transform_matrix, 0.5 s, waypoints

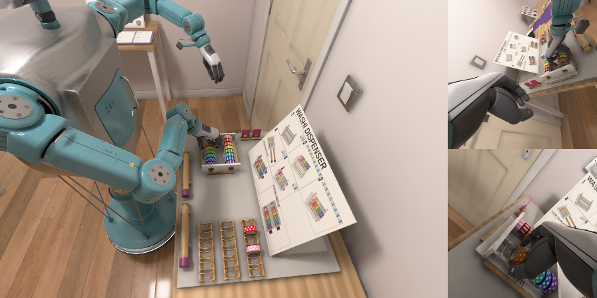R 421 47 48, 0 -1 -100, 99 13 0, 31, tips 14 15 124, 15 79 125, 7 43 71. L 430 293 215, 17 2 -99, -66 75 -9, 16, tips 16 -31 124, 24 -62 125, 6 -62 125. Base. Camera 470 -543 760, 1 63 -78, 100 2 4
right matrix: -0.126 0.992 0.000 0.421 0.992 0.126 -0.008 0.047 -0.008 -0.001 -1.000 0.048; gripper: 0.031; thumb: 0.014 0.015 0.124; index: 0.015 0.079 0.125; middle: 0.007 0.043 0.071
left matrix: -0.733 -0.659 0.170 0.430 -0.665 0.746 0.025 0.293 -0.143 -0.095 -0.985 0.215; gripper: 0.016; thumb: 0.016 -0.031 0.124; index: 0.024 -0.062 0.125; middle: 0.006 -0.062 0.125
base: 0.000 0.000 0.000

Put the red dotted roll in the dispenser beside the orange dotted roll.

right matrix: -0.126 0.992 0.000 0.442 0.992 0.126 -0.010 -0.011 -0.010 -0.001 -1.000 0.089; gripper: 0.032; thumb: 0.015 0.014 0.124; middle: 0.007 0.043 0.074
left matrix: -0.733 -0.659 0.170 0.430 -0.665 0.746 0.025 0.294 -0.143 -0.095 -0.985 0.215; thumb: 0.015 -0.031 0.124; index: 0.024 -0.063 0.125; middle: 0.006 -0.062 0.126
